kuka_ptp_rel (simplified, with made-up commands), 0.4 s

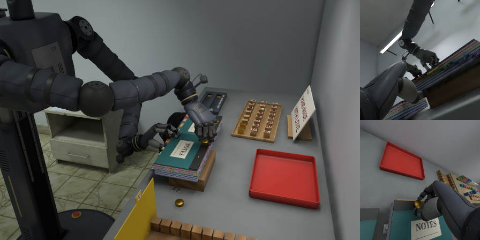R joints 77 -7 -88 61 40 -90 96, 620 85 891, 0 0 -100, 89 -45 0, 12, tips 15 28 125, 15 65 126, 6 43 74, -10 40 66, -21 39 59. L joints 28 32 -90 92 -88 -90 120, 501 115 848, 99 2 -17, -17 -1 -99, 34, tips 15 -21 124, 24 -71 125, 7 -71 125, -11 -43 55, -22 -42 51. Torso joints 684. Base. Camera 846 -816 1433, -29 84 -45, 95 32 -2

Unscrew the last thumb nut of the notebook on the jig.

R: PTP_REL {A1 0.45, A2 5.84, A3 -1.18, A4 7.81, A5 0.69, A6 8.54, A7 -10.58}
R: GRIP(0.0)
R: SET_thumb({thumb_x 1.7, thumb_y 17.7, thumb_z -5.4})
R: SET_index({index_x 2.2, index_y -13.6, index_z -5.8})
R: SET_middle({middle_x 0.2, middle_y -0.1, middle_z -3.4})
R: SET_ring({ring_x 0.0, ring_y 0.0, ring_z -3.3})
R: SET_little({little_x 0.2, little_y 0.5, little_z -2.2})
L: PTP_REL {A1 -0.02, A2 0.02, A3 -0.01, A4 -0.01, A5 -0.02, A6 -0.03, A7 0.05}
L: GRIP(19.2)
L: SET_thumb({thumb_x 0.1, thumb_y -0.5, thumb_z -1.0})
